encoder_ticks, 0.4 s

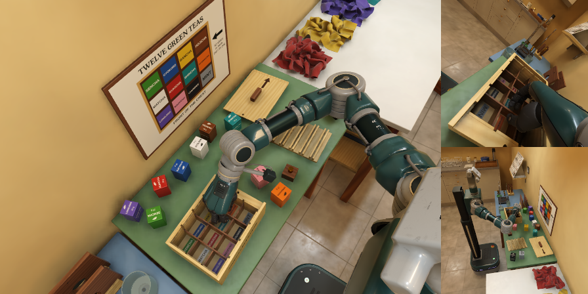R joints 75 47 -83 112 99 -58 -35, 434 -19 59, 0 0 -100, -6 100 1, 13, tips 15 33 125, 23 61 125, 6 61 125, -10 41 65, -22 40 59. Torso joints 625. Base. Camera 220 189 887, 36 -39 -85, -82 -57 -9
2896,2584,1098,3324,3170,1394,1651,13,15,33,125,23,61,125,6,61,125,-10,41,65,-22,40,59,625,0,0,2048

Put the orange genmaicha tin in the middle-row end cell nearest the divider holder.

2959,2588,1125,3338,3223,1347,1681,13,15,32,125,23,61,125,6,61,126,-10,40,66,-22,39,59,625,0,0,2048
